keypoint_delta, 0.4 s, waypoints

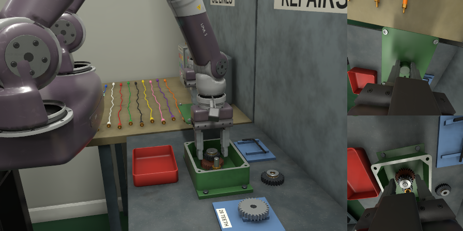R 76 379 753, -1 100 -1, 99 1 15, 54. L 67 329 964, -1 100 0, 99 1 14, 27. Base. Camera 428, -2 34 94, 100 6 0

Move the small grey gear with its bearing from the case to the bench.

R499501499541501508461500496 L498499500491500499510500502 B500500500
